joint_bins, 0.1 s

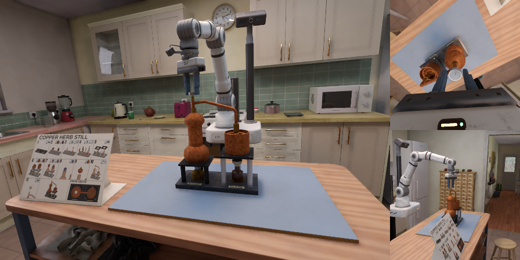R joints 5 22 81 0 77 -156, 611 -45 391, 0 0 -100, -47 -88 0, 38. Torso joints 583. Base. Camera 1360 196 402, -93 -30 -20, -29 95 -7

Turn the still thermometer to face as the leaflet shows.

128 128 128 128 128 128 112 128 128 128 128
